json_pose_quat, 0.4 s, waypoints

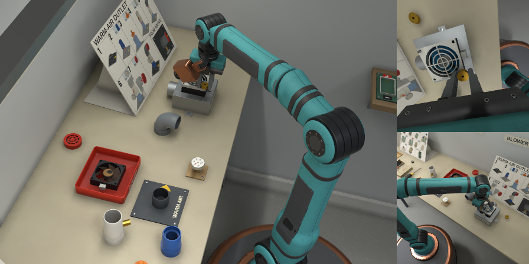R 433 -354 111, 0 0 -100, -100 1 0, 25. Camera 187 1046 1326, 12 -69 -71, -96 -25 8
{"arm": {"position": [0.433, -0.354, 0.111], "rotation": [0.002, -0.704, 0.710, -0.001], "gripper": 0.025}}

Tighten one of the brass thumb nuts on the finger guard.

{"arm": {"position": [0.433, -0.354, 0.112], "rotation": [0.001, -0.281, 0.960, 0.000], "gripper": 0.000}}
